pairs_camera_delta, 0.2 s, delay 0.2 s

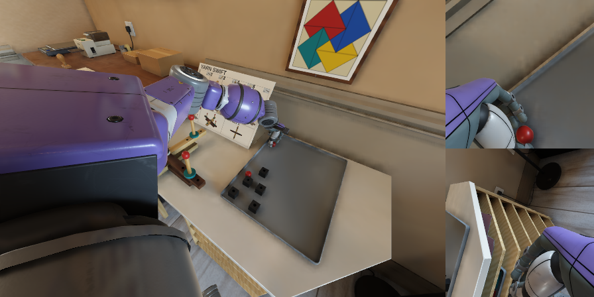R 75 430 273, -23 -56 79, 74 42 52, 4, tips 15 37 125, 21 56 125, 4 56 125, -12 57 122. L 235 -28 729, 0 72 69, -68 51 -53, 31, tips 15 -25 124, 24 -70 125, 7 -70 125, -10 -40 66. Base. Head 63 44. Camera 511, 0 -72 -70

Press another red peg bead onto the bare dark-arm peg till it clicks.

R: position x=+0 y=+0 z=+0 grip=-1 thumb thumb_x=+1 thumb_y=+1 thumb_z=-1 index index_x=+0 index_y=+0 index_z=+0 middle middle_x=+0 middle_y=+0 middle_z=+0 ring ring_x=+0 ring_y=+0 ring_z=+0 | L: position x=+0 y=+3 z=+3 rotation rx=+0.1 ry=+0.0 rz=+0.0 grip=-3 thumb thumb_x=+0 thumb_y=-2 thumb_z=+0 index index_x=+0 index_y=+4 index_z=+0 middle middle_x=+0 middle_y=+3 middle_z=+0 ring ring_x=+0 ring_y=+0 ring_z=+1 | base forward=+0 left=+0 turn_left=+0.0
